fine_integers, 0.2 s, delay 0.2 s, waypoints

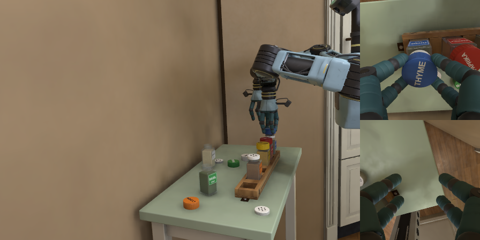R 453 -331 158, -1 1 -100, -33 -94 0, 50, tips 18 -33 131, 19 33 131, -19 33 131, -19 -33 131. L 378 -159 133, 0 0 -100, 8 100 0, 29, tips 19 22 130, 19 -23 130, -19 -24 130, -19 22 130. Base. Camera 135 1168 420, 45 -88 -17, -90 -44 -7
45290,-33070,15781,-30923,5266,110,4951,1847,-3251,13063,1857,3320,13068,-1857,3257,13079,-1857,-3251,13100,37813,-15895,13290,-1297,-31368,-24,2850,1907,2161,12985,1857,-2309,13038,-1857,-2357,13041,-1857,2228,13047,0,0,0

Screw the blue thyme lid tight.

45233,-33130,15709,-30973,5153,68,4923,1842,-3248,13067,1857,3287,13065,-1857,3356,13078,-1857,-3260,13101,37822,-15913,11130,-1309,-31366,35,1421,1807,961,12685,1857,-28,12147,-1857,-76,12153,-1857,-71,12148,-87,-58,-3
